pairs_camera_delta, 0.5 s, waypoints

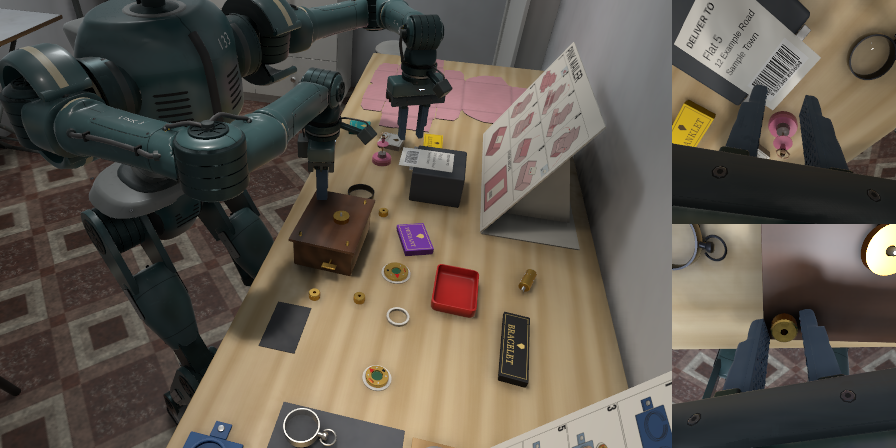R -27 -71 971, -2 78 63, -3 63 -78, 27. L 160 -195 1048, -2 78 63, -98 12 -17, 29. Base. Camera 646, 2 -77 -63

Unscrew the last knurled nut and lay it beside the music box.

R: position x=+0 y=+0 z=+0 rotation rx=-1.2 ry=+51.3 rz=+42.0 | base forward=+0 left=+0 turn_left=+0.0
